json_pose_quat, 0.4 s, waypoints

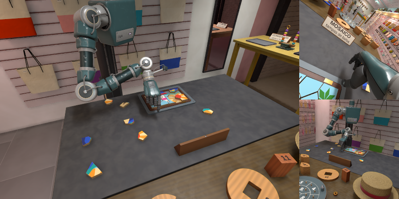R 412 -94 68, 9 -6 -99, 82 -56 11, 39, tips 15 10 125, 15 84 125, 6 44 74, -10 41 65, -22 39 59. Base. Camera 806 -601 562, -53 62 -58, 77 64 -3
{"arm": {"position": [0.412, -0.094, 0.068], "rotation": [0.047, 0.883, 0.467, 0.026], "gripper": 0.039, "thumb": [0.015, 0.010, 0.125], "index": [0.015, 0.084, 0.125], "middle": [0.006, 0.044, 0.074], "ring": [-0.010, 0.041, 0.065], "little": [-0.022, 0.039, 0.059]}, "base": [0.000, 0.000, 0.000]}

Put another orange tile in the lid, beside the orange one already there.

{"arm": {"position": [0.455, -0.207, 0.052], "rotation": [0.019, 0.983, 0.183, 0.005], "middle": [0.006, 0.044, 0.073], "ring": [-0.010, 0.041, 0.066], "little": [-0.021, 0.039, 0.059]}}
